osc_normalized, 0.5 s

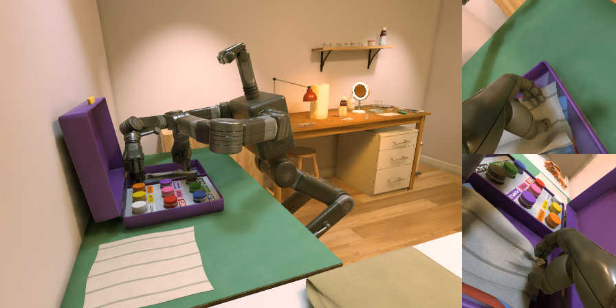R 597 80 34, 0 13 -99, 0 99 13, 29, tips 15 25 125, 24 69 125, 6 69 125, -10 41 66, -22 39 59. L 411 73 34, 0 21 -98, 0 98 21, 29, tips 15 -25 124, 24 -69 125, 6 -69 125, -10 -41 66, -21 -39 60. Base. Camera 549 1151 440, -28 -91 -31, -95 31 -4

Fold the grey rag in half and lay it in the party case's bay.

[-0.005, -0.002, -0.006, 0.000, 0.000, 0.000, 0.40, 0.008, -0.004, -0.001, 0.006, -0.001, 0.003, 0.001, 0.001, 0.002, 0.000, 0.000, 0.000, 0.000, 0.000, 0.000, 0.000, 0.003, -0.008, 0.000, 0.000, 0.000, 0.40, 0.000, 0.000, 0.000, 0.000, 0.000, 0.000, 0.000, 0.000, 0.000, 0.000, 0.000, 0.000, 0.000, 0.000, 0.000, 0.000, 0.000, 0.000]
